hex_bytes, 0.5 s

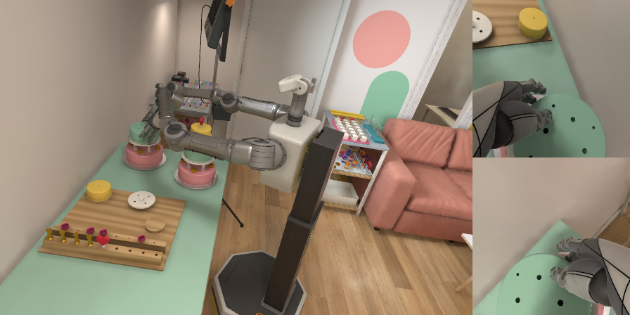R -388 778 1629, -28 56 -78, -44 65 62, 41, tips 26 88 116, 35 145 115, 6 147 127, -23 146 116. L -377 777 1592, -52 56 64, 22 -64 74, 41, tips 26 -88 116, 35 -143 116, 5 -149 126, -23 -146 116. Base. Camera 1027, 7 50 86, 99 -15 0

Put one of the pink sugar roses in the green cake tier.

7AC6CF6067B282A88792C8008008008008008007FE8767A88008008009558A85C980674886192B8008008008047F67F480C7997B7800800800800800800
